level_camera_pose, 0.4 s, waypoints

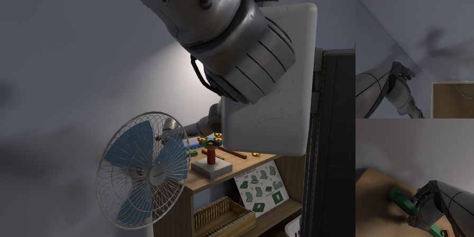R -49 606 1475, 21 98 4, -19 0 98, 29, tips 15 28 134, 26 73 136, 6 73 136, -11 43 71. L -417 -1 573, 0 100 0, 94 0 -35, 104, tips 9 10 133, 25 -112 135, 6 -113 135, -11 -113 131. Base. Camera 629, -1 26 97, 100 5 0
R488652619521598504481500598029t500500500i500500500m500500500r500500500 L396500393500600500594500465104t500500500i500500500m500500500r500500500 B500500500

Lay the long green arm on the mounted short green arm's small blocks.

R488651619521598504481500598014t501507500i500491500m500491500
